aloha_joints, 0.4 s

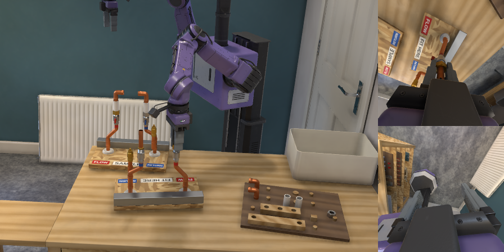R joints 163 -16 -48 88 60 -112 -7, 420 -410 422, 0 0 -100, 0 -100 0, 94. L joints 128 -14 -59 89 77 -89 140, 490 472 210, 0 0 -100, 12 99 0, 24. Torso joints 691. Base. Camera 1100 1671 878, -44 -80 -41, -89 46 4
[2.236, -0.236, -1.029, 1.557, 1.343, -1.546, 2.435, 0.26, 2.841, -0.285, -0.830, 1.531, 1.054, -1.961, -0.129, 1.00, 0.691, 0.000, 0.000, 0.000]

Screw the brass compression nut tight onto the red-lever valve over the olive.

[2.273, -0.207, -0.976, 1.553, 1.266, -1.497, 1.378, 0.00, 2.841, -0.286, -0.828, 1.528, 1.055, -1.965, -0.125, 1.00, 0.691, 0.000, 0.000, 0.000]
